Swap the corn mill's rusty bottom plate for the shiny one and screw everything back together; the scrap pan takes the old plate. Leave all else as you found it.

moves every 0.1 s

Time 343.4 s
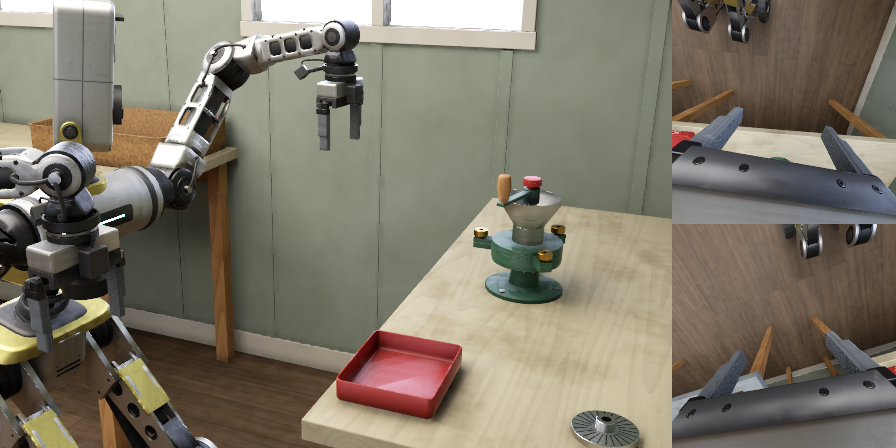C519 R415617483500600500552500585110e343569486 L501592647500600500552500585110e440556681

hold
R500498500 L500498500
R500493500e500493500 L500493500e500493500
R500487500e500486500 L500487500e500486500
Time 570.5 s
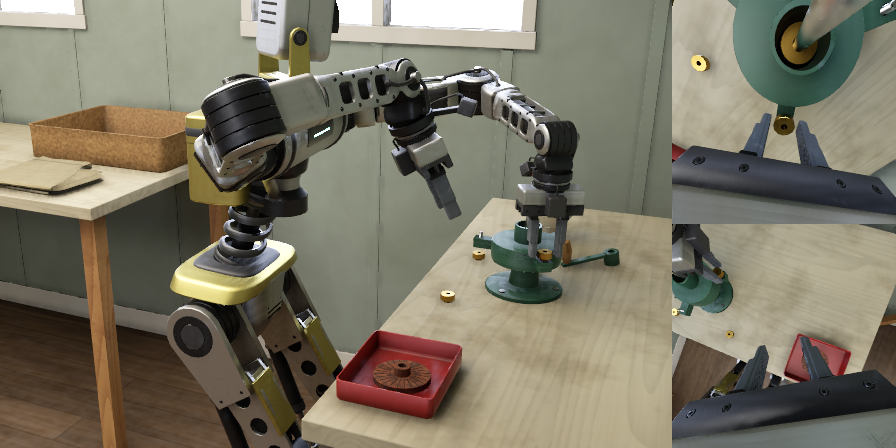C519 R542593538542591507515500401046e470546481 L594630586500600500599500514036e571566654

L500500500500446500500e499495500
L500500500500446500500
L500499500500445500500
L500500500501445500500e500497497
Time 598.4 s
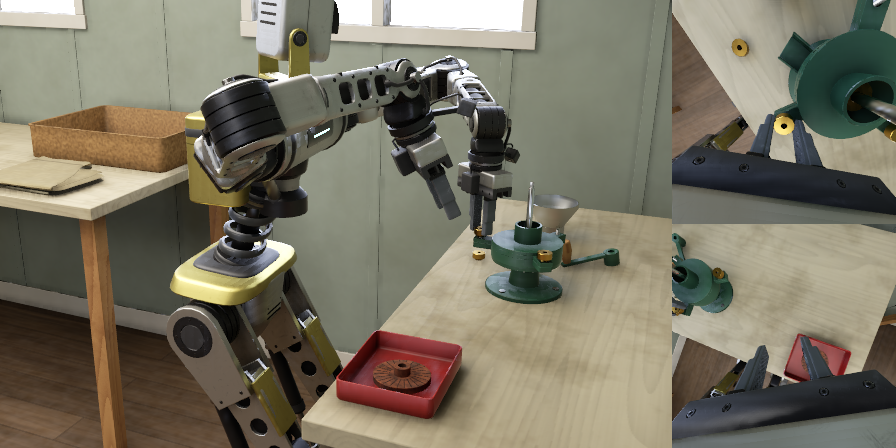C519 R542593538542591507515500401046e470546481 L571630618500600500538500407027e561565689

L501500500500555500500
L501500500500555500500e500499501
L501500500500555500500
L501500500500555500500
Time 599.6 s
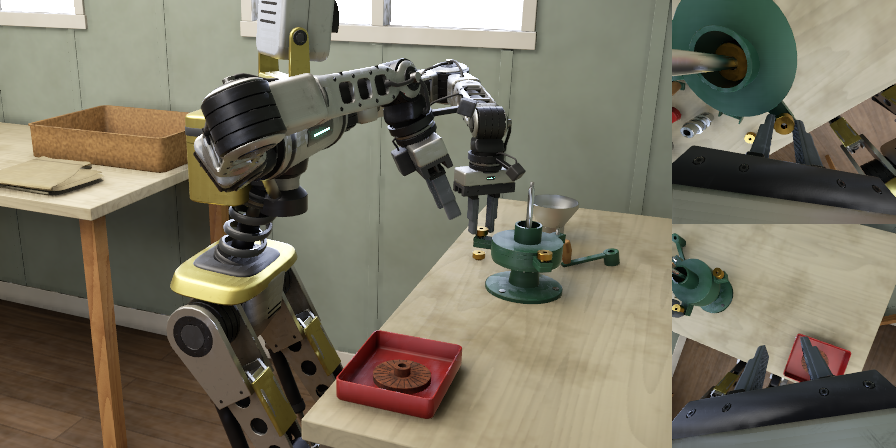C519 R542593538542591507515500401046e470546481 L571630619500600500405500470027e562567689

hold
hold
hold
L499500499500496500500
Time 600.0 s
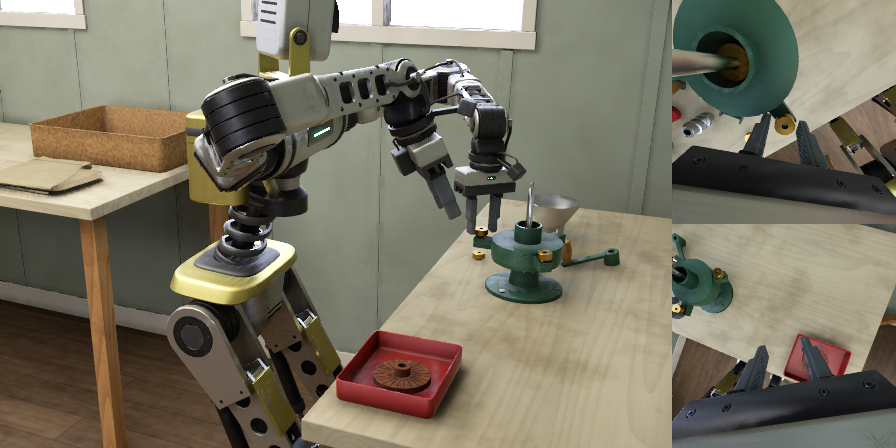C519 R542593538542591507515500401046e470546481 L571630619500600500405500468037e562567689

L499500499500477500500e500497500
L500500500500456500500
L500500500500447500500
L500500500500445500500e500499499
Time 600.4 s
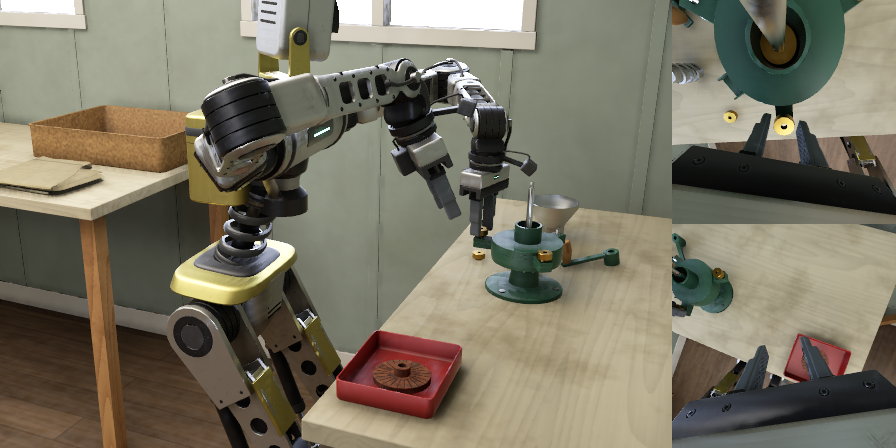C519 R542593538542591507515500401046e470546481 L571630618499600500444500417037e562566689

L500500500500445500500
L500500500500446500500e500498499
L500500500500446500500
L500500500500445500500
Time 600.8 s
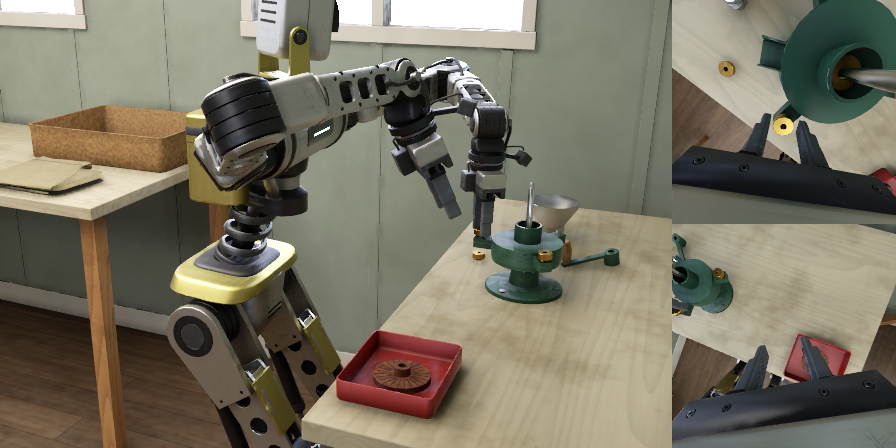C519 R542593538542591507515500401046e470546481 L571630618500600500524500403037e562565689

L500500500501445500500e500497500
L500500500501445500500
L500500500500445500500
L500500500500445500500e500498499
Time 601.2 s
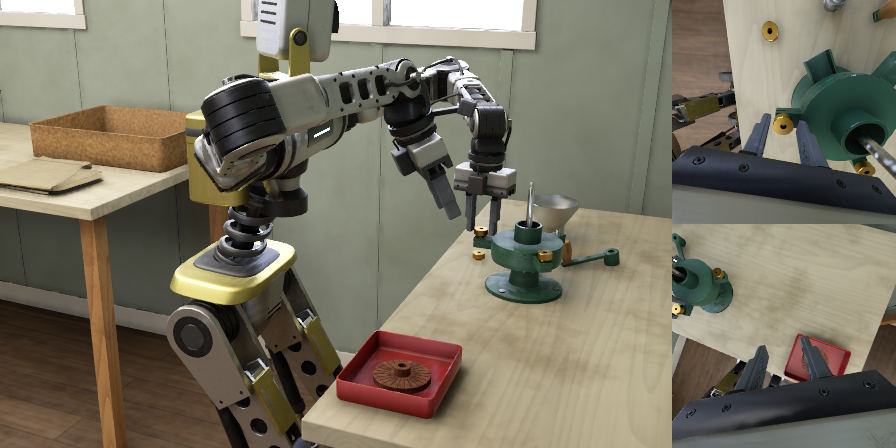C519 R542593538542591507515500401046e470546481 L571630618500600500588500453037e562565689

L500500500500446500500
L500500500500446500500
L500500500500445500500e500497498
L500500500501445500500
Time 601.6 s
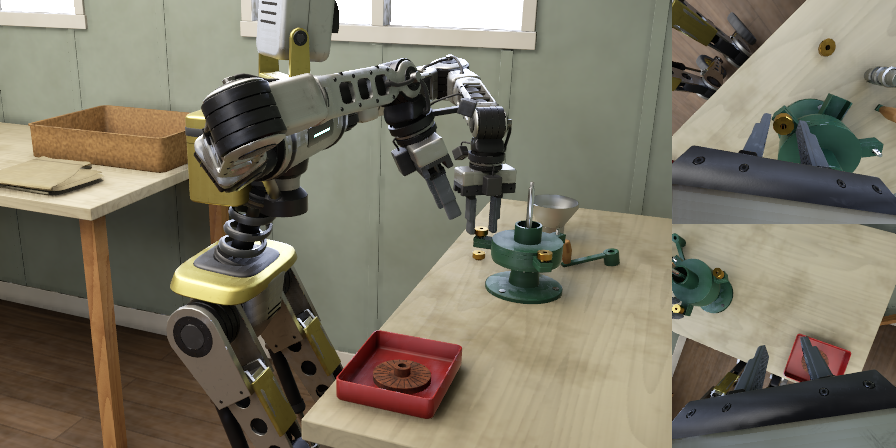C519 R542593538542591507515500401046e470546481 L571630618500600500594500534037e562564689

L500500500500445500500
L500500500500445500500e499497502
L500500500500445500500
L500500500500449500500
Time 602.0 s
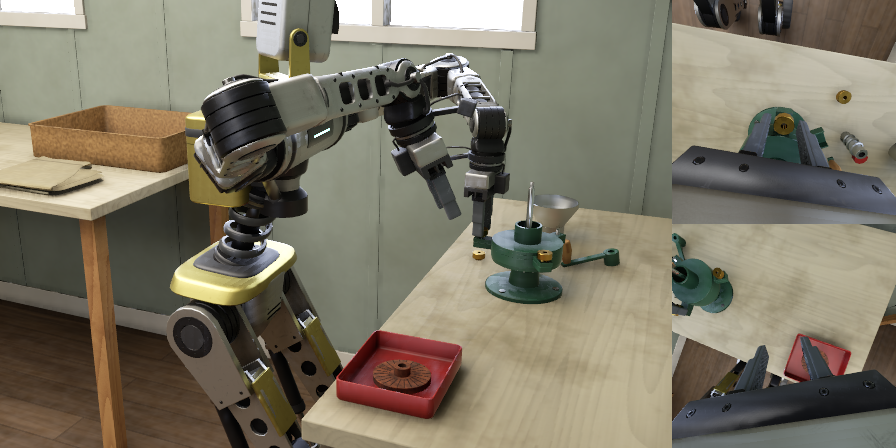C519 R542593538542591507515500401046e470546481 L571630618500600500538500592037e561563689

L500500500500469500500
L500500500500490500500
hold
L500500500500500500478
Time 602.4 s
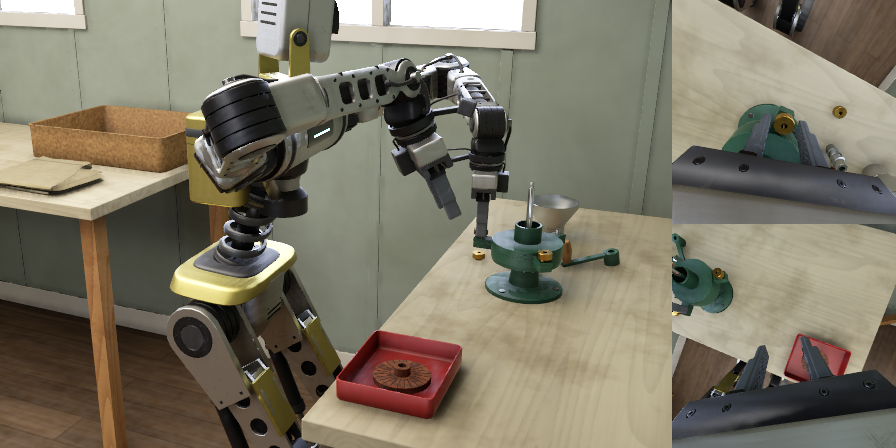C519 R542593538542591507515500401046e470546481 L571630618500600500521500598037e561563689

hold
hold
hold
L500500500500504500500
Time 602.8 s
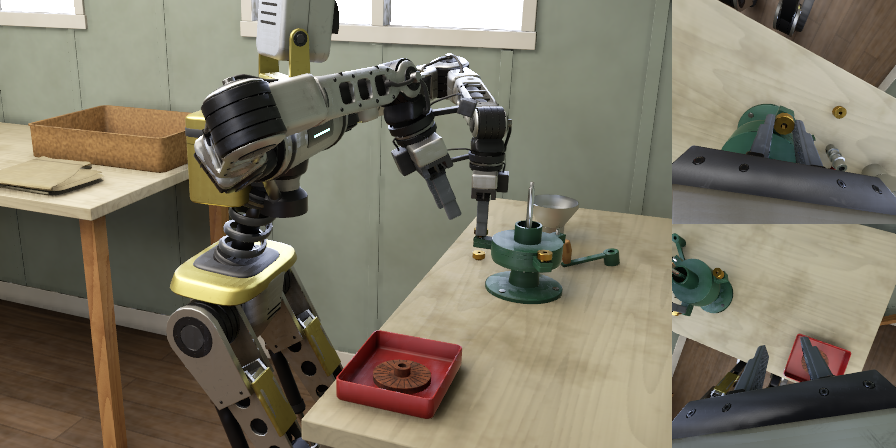C519 R542593538542591507515500401046e470546481 L571630618500600500521500598027e561563689

L500500500500523500500
L500500500500544500500e500499500
L500500500500553500500
L500500500500555500500
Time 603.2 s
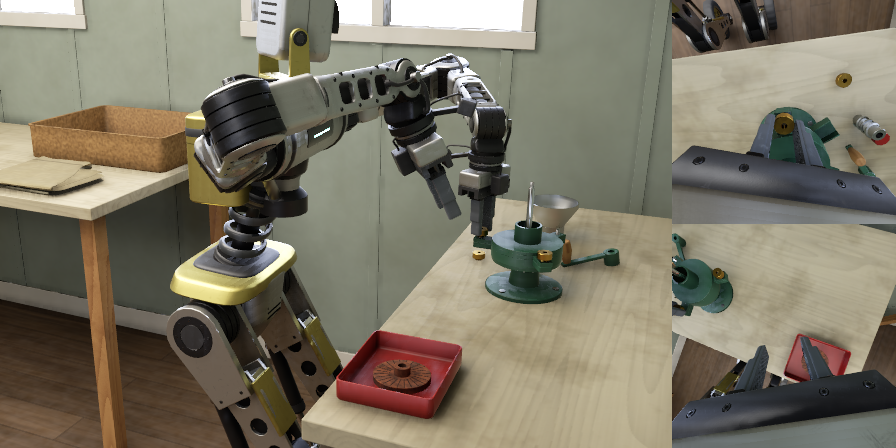C519 R542593538542591507515500401046e470546481 L571630618500600500569500572027e562563689

L500500500500555500500e500501501
L500500501500555500500
L500500501500555501500
L500500501500554501500e500500500
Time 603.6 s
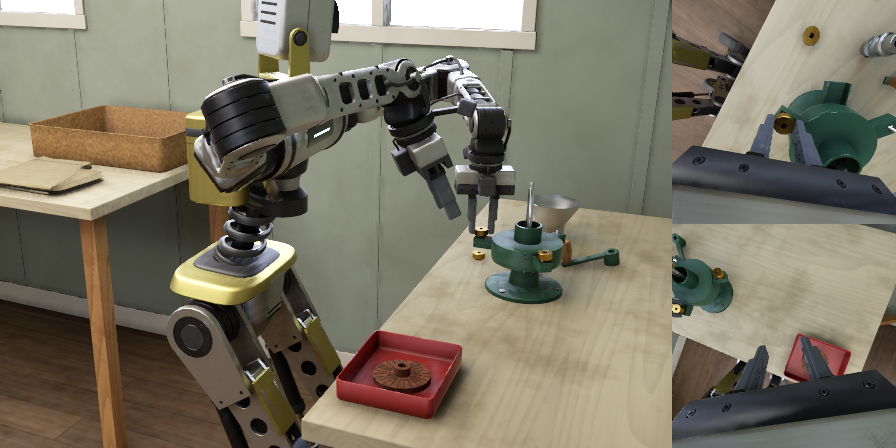C519 R542593538542591507515500401046e470546481 L571630618500600500599500486027e562565689

L500500501500554500500
L501500501500555500500
L501500501500555500500
L501500501500555500500e500499499
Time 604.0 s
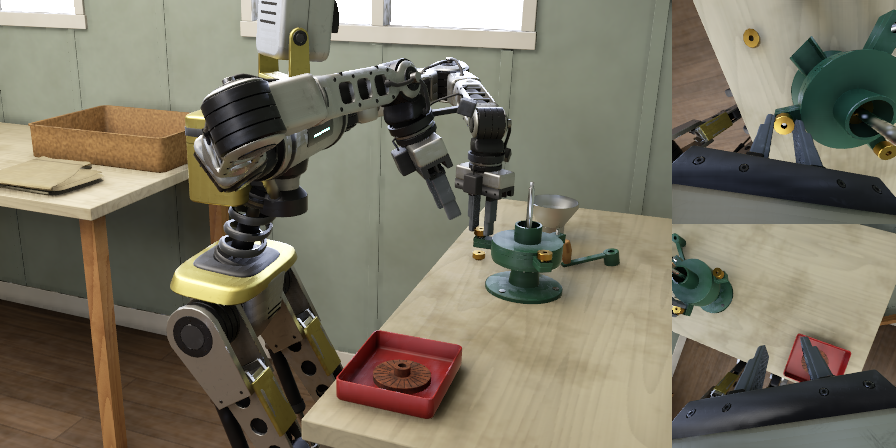C519 R542593538542591507515500401046e470546481 L571630618499600500556500417027e562566689

L501500500500555500500
L501500500500554500500
L501500500500554500500
L501500500500555500500e500499500
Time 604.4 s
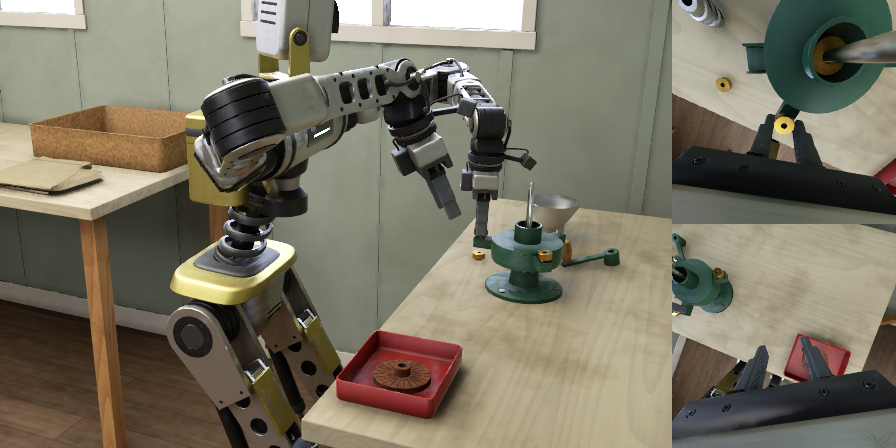C519 R542593538542591507515500401046e470546481 L570630618499600500476500403027e562566689

L501500500499555500500
L501500500499555500500
L501500500499555500500e500501499
L501500500499551500500
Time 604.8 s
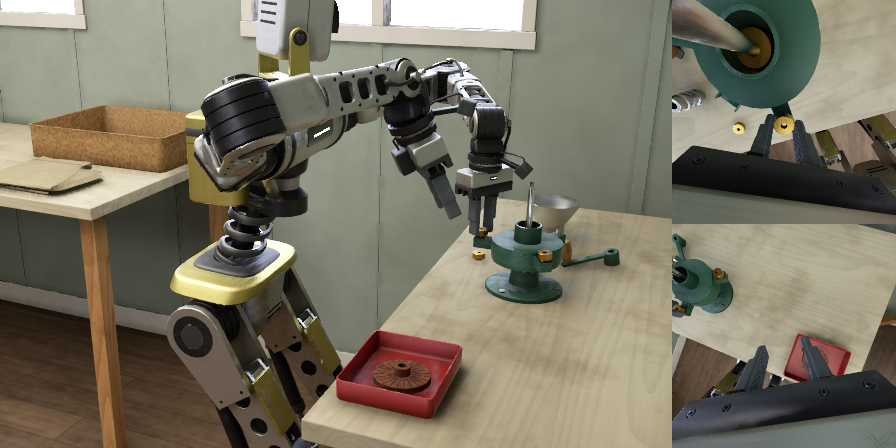C519 R542593538542591507515500401046e470546481 L571630619500600501412500452027e562566689

L501500499499532500500
hold
hold
hold
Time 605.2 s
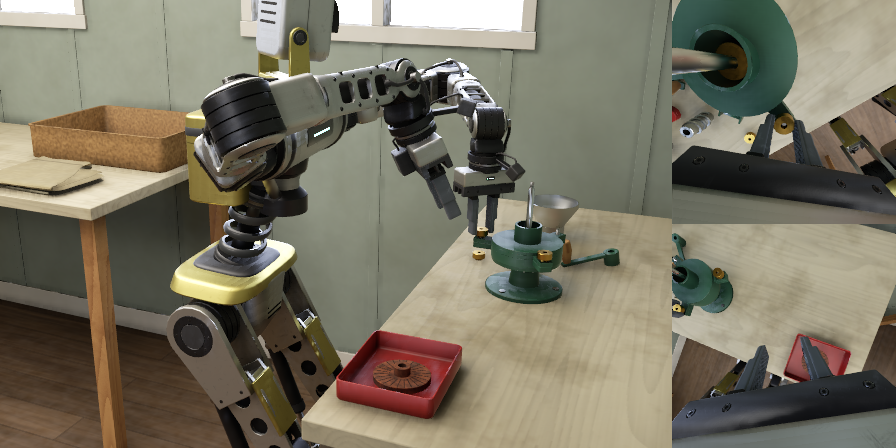C519 R542593538542591507515500401046e470546481 L571630619500600500405500469027e562566689

L501500499500500500510
hold
L500500500
hold
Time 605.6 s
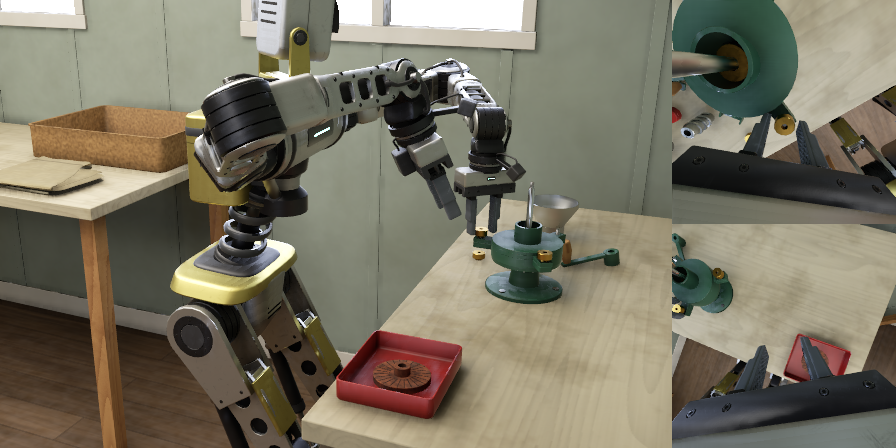C519 R542593538542591507515500401046e470546481 L571630618500600500405500470037e562566689

L499500500500487500500
L500500500500465500500e500498499
L500500500500451500500
L500500500500447500500
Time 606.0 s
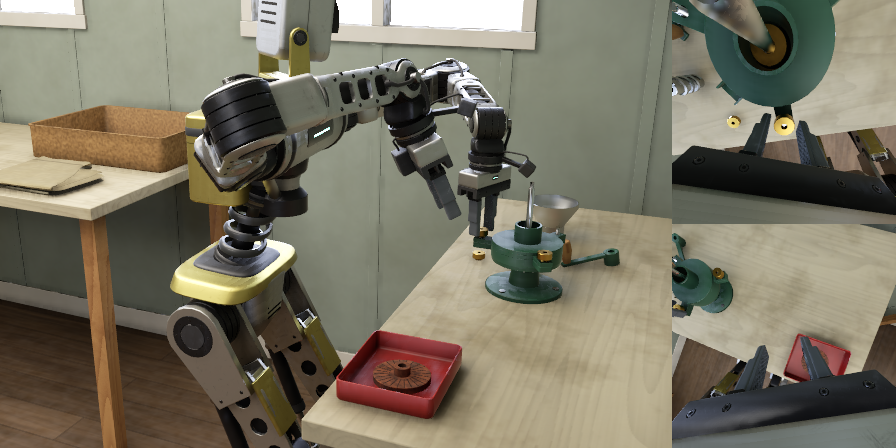C519 R542593538542591507515500401046e470546481 L571630618500600500435500424037e562566689

L500500500500447500500e500498499
L500500500500446500500
L500500500500446500500
L500500500500446500500e500498499
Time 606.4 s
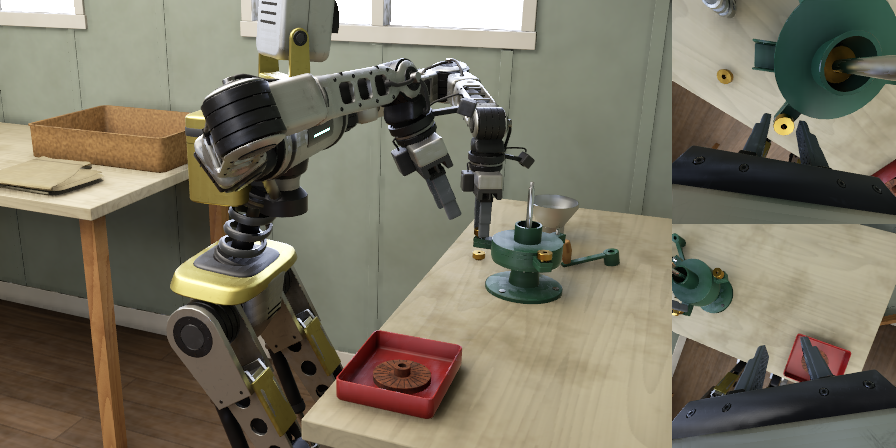C519 R542593538542591507515500401046e470546481 L571630618500600500511500401037e562566689

L500500500500446500500
L500500500500447500500
L500500500500447500500e500497498
L500500500501446500500
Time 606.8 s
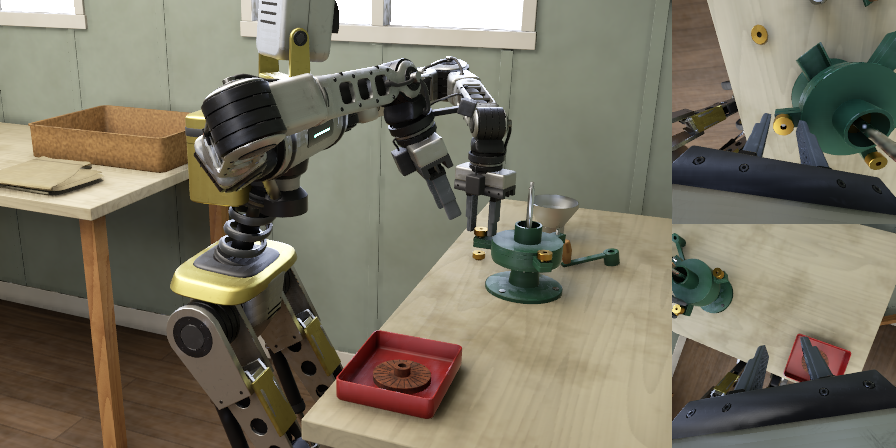C519 R542593538542591507515500401046e470546481 L571630618500600500574500432037e562565689

L500500500500446500500
L500500500500446500500
L500500500500446500500e500497499
L500500500500447500500
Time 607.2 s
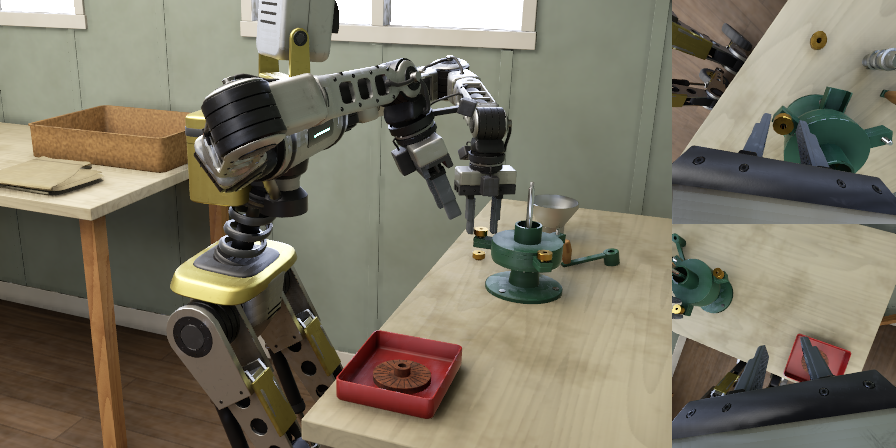C519 R542593538542591507515500401046e470546481 L571630618500600500600500509037e562564689

L500500500500447500500
L500500500500446500500e500497499
L500500500500446500500
L500500500500446500500
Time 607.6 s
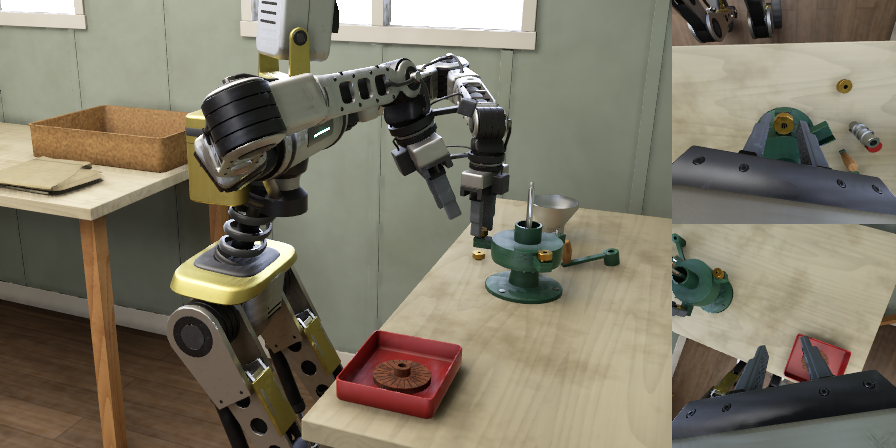C519 R542593538542591507515500401046e470546481 L571630618500600500553500585037e562563689

L500500500500446500500
L500500500500446500500e500497498
L500500500500447500500
L500500500500447500500
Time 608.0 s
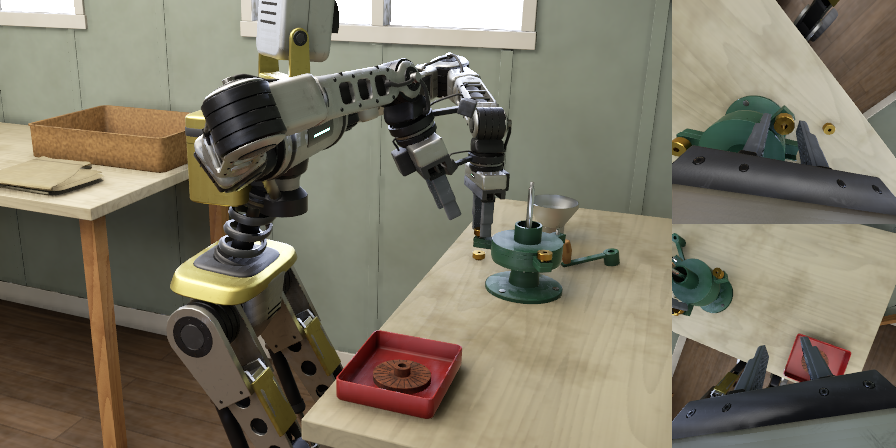C519 R542593538542591507515500401046e470546481 L571630618500600500475500597037e561563689

L500500500500446500500e500498499
L500500500500446500500
L500500500500446500500
L500500500500446500500e500498499
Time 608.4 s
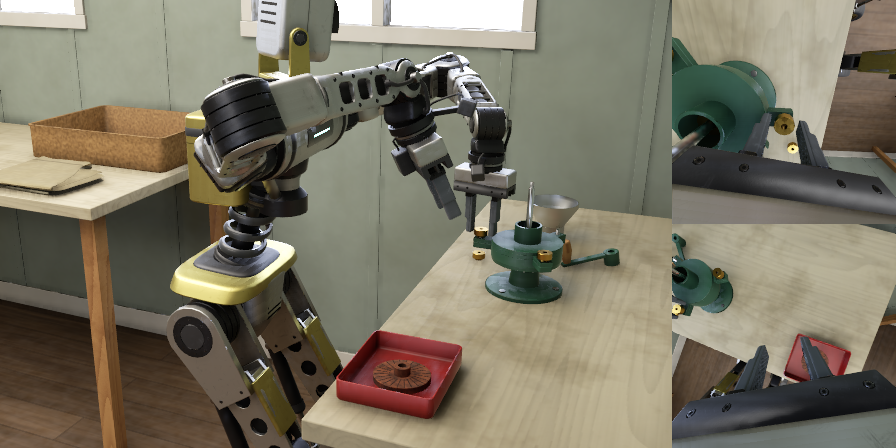C519 R542593538542591507515500401046e470546481 L571630618500600500412500547037e561563689

L500500500500459500500
L500500500500481500500
L500500500500495500500
L500500500
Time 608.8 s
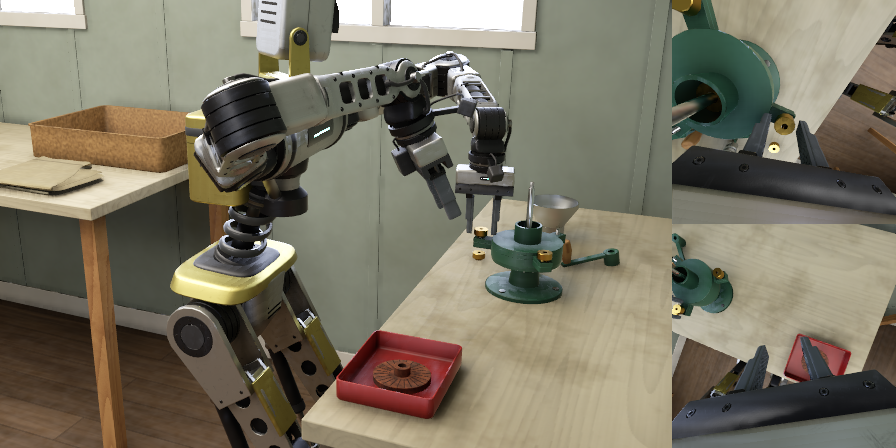C519 R542593538542591507515500401046e470546481 L571630618500600500402500521037e561562689

L500500500500500500477
hold
hold
hold
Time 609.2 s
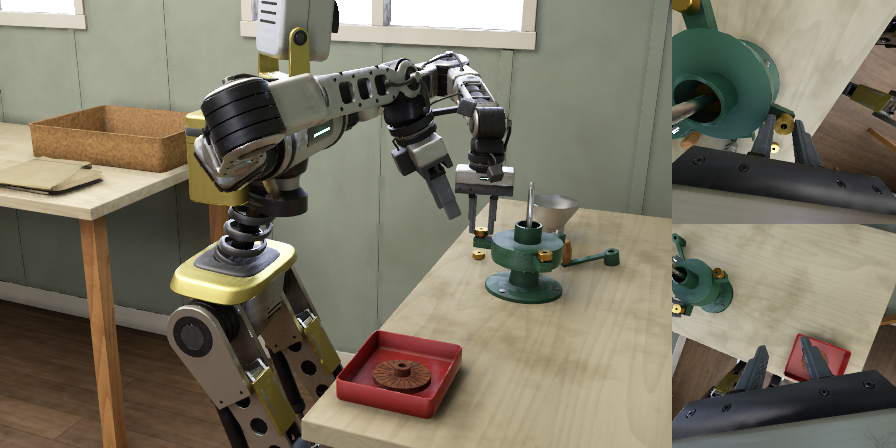C519 R542593538542591507515500401046e470546481 L571630618500600500402500521025e561562689

L500500500500512500500
L500500500500533500500
L500500500500546500500e500499500
L500500500500550500500
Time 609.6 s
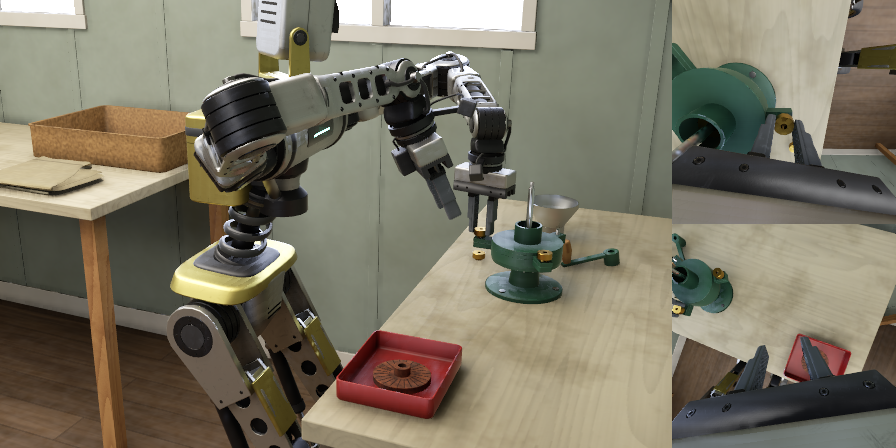C519 R542593538542591507515500401046e470546481 L571630618500600500419500559025e562562689

L500500500500551500500
L500500500500551500500
L500500500500551500500e500501500
L500500500500551500500
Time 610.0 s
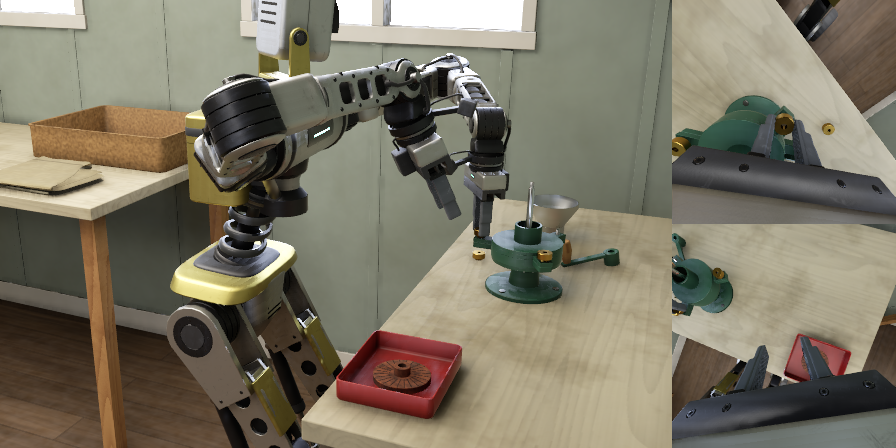C519 R542593538542591507515500401046e470546481 L571630618500600500493500600025e562563689

L500500500500551501500e500499500
L500500500500551501500
L500500500500551500500
L500500500500551500500
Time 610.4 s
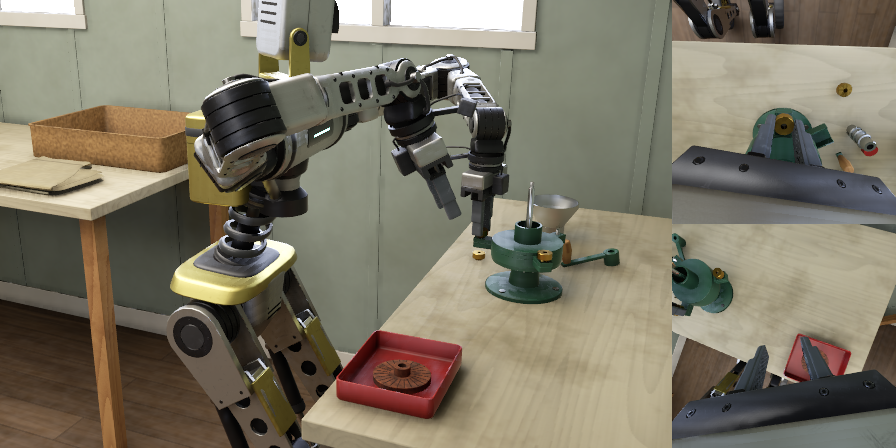C519 R542593538542591507515500401046e470546481 L571630618500600500566500576025e562564689

L500500500500551500500e500500500
L500500500500551501500
L500500500500551501500
L500500500499551501500e499500502
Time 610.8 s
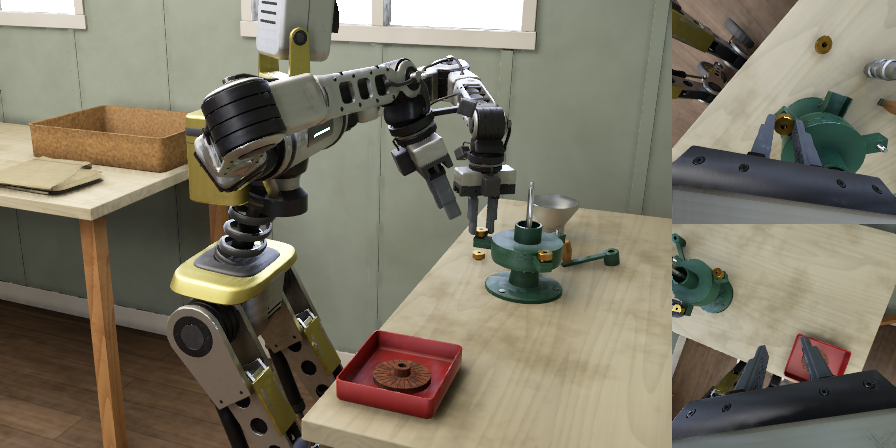C519 R542593538542591507515500401046e470546481 L571630618500600501600500508025e562565689

L500500500499551501500
L500500500500551500500
L500500500500551500500
L500500500500551500500e500499500
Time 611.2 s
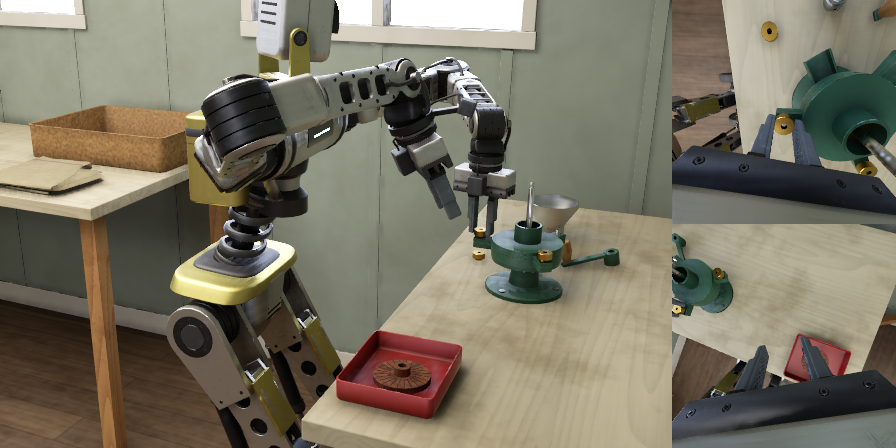C519 R542593538542591507515500401046e470546481 L571630618500600500576500435025e562565689

L500500500500551500500
L500500500500551500500
L500500500500551500500
L500500500500551500500e500498499
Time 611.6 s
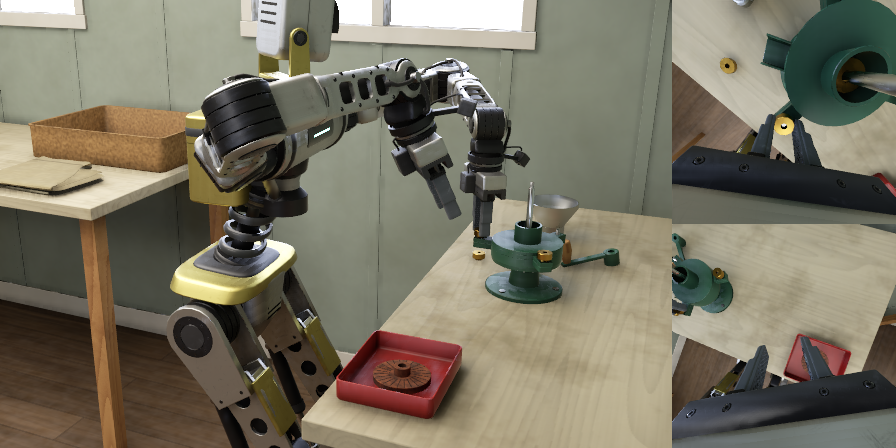C519 R542593538542591507515500401046e470546481 L571630618500600500509500400025e562566689

L500500500500551501500
L500500500500551501500
L500500500500540500500
L500500500500520500500
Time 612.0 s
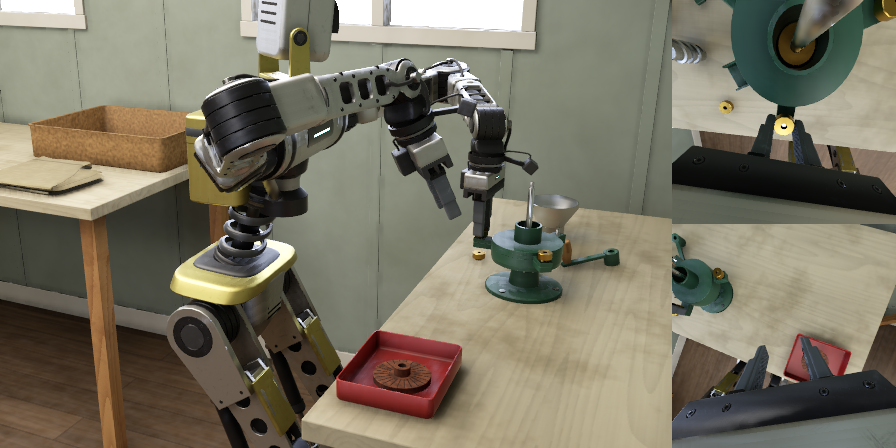C519 R542593538542591507515500401046e470546481 L571630618500600500449500414025e562566689

hold
hold
L500500500500502500517
hold
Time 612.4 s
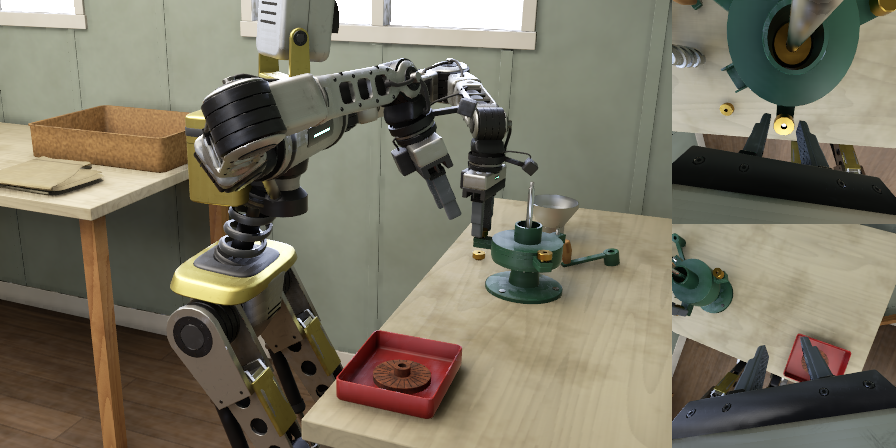C519 R542593538542591507515500401046e470546481 L571630618500600500447500415043e562566689

hold
hold
hold
hold
L500493500500499500500
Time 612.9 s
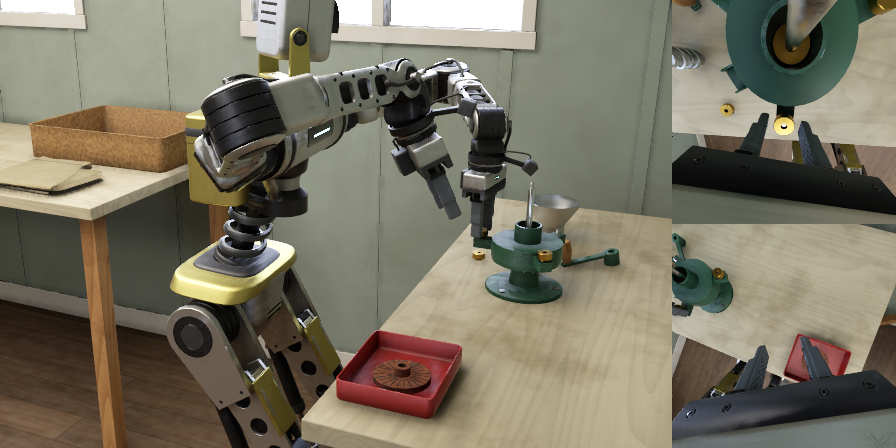C519 R542593538542591507515500401046e470546481 L571630618500600500446500416043e562566689

L500485501500495500500
L501478505500481500500
L502476510500467500500e492489510
L503484514500459500500e490491514
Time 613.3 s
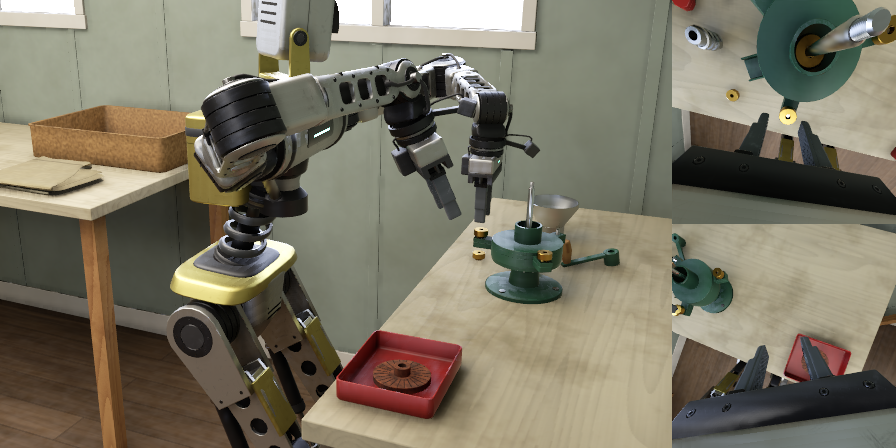C519 R542593538542591507515500401046e470546481 L571622621500600500472500404043e560563692

L503494517500456500500
L504502519500456500500
L504506519500456500500
L503508518500455500500
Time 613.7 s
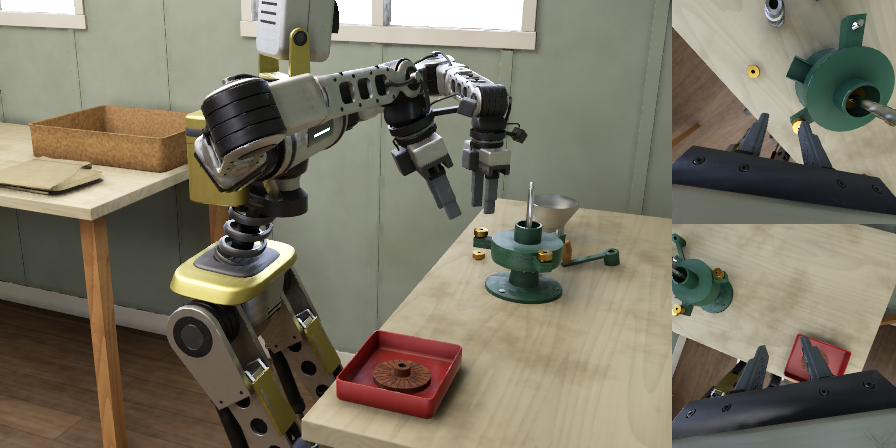C519 R542593538542591507515500401046e470546481 L573621628500600499530500405043e555564699

L503509518501455500500e490502512
L503510517501456500500
L504511516500456500500
L503512516500455500500
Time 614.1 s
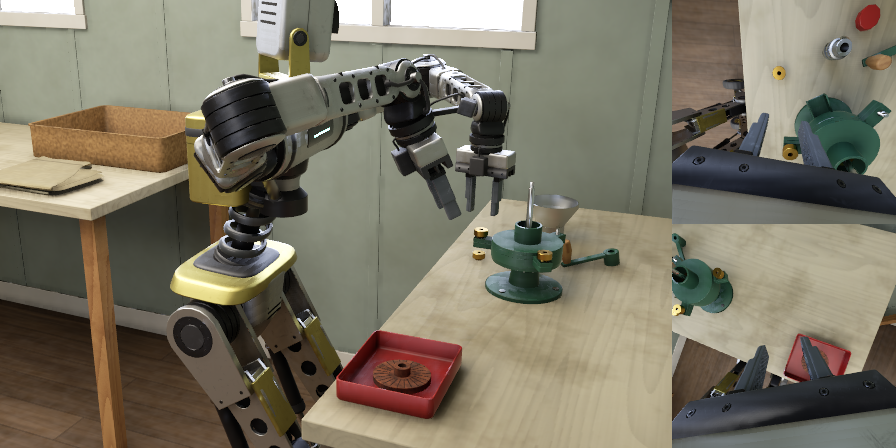C519 R542593538542591507515500401046e470546481 L574626636500600500588500453043e550566704

L503512515500455500500
L503513515500456500500
L503514515500455500500
L503515514500455500500e492504507
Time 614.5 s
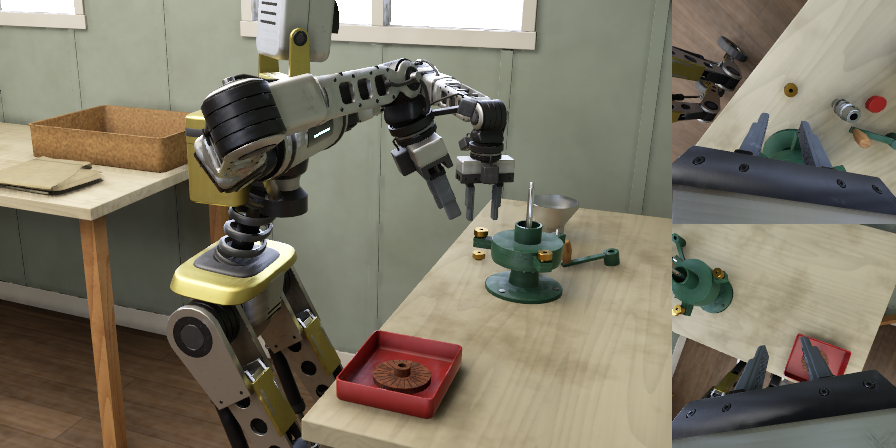C519 R542593538542591507515500401046e470546481 L575632643500600500598500520043e546570709

L502517514500457500500e493504505
L502523513500463500500e493505506
L502528512500472500500
L502524507500484500500
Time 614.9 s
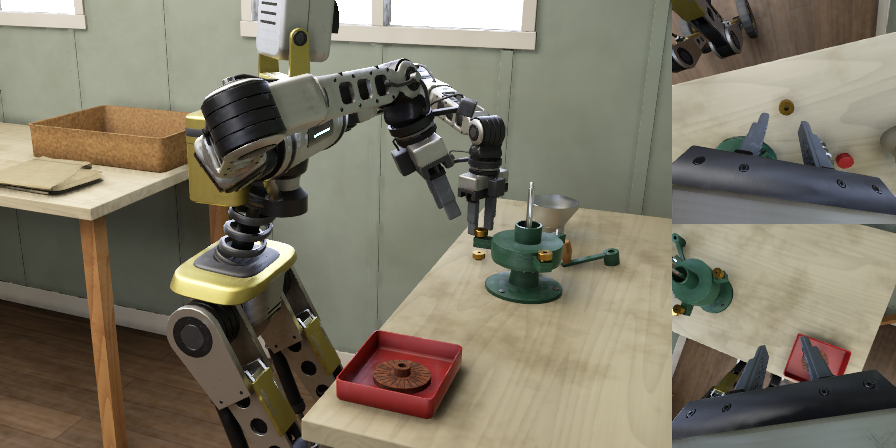C519 R542593538542591507515500401046e470546481 L576642649500600500573500569043e543572711

L500516503
L500508500
hold
hold
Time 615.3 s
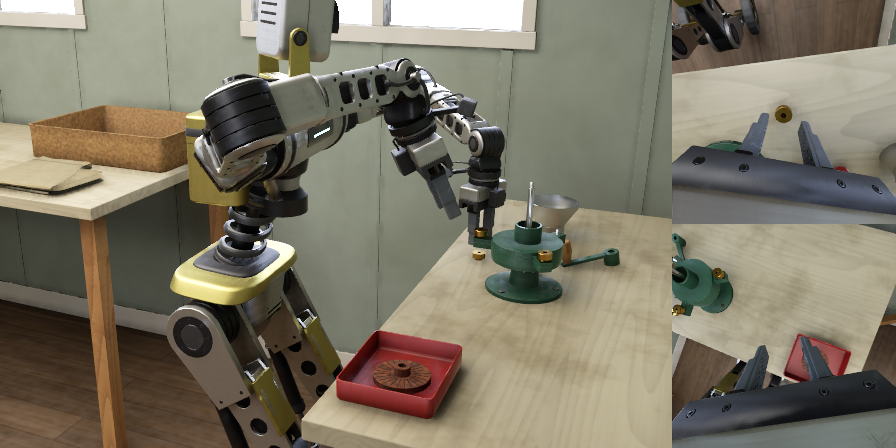C519 R542593538542591507515500401046e470546481 L577646649500600500569500572043e544573711

hold
hold
L500504500500499500500
L500510500
L499515500500499500500
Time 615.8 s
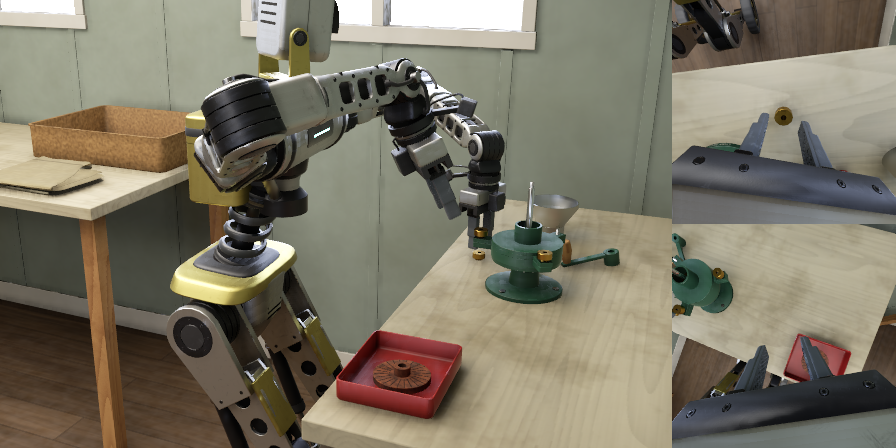C519 R542593538542591507515500401046e470546481 L577649649500600500569500573043e544573711

L499517500500498500500
L500513500
L501508499500500500500
hold
